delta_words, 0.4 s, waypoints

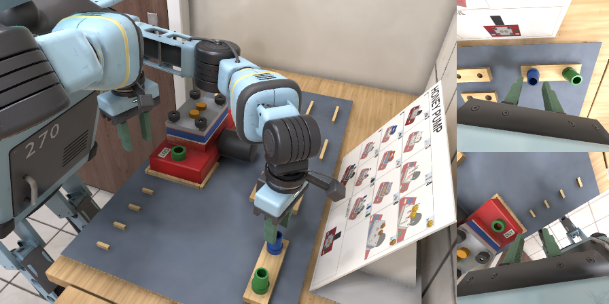R -188 471 633, 0 100 0, -68 0 -74, 38. L 99 543 456, 0 100 0, -60 0 -80, 39. Base. Camera 626, 1 62 78, 100 -1 0

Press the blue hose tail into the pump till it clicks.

R right 0 L down 34 near 1 tipaway 0
